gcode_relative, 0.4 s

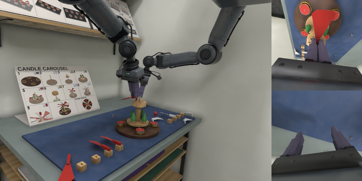R 518 -235 970, 14 10 -98, -57 82 0, 74. L 344 40 1036, 0 -31 -95, 100 1 0, 7. Base. Camera -136 644 1203, 61 -77 -19, -77 -63 7

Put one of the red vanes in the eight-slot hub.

T2 G91 G1 X0.2 Y-1.4 Z-6.0 A-0.7 B0.0 C0.7 S0.2
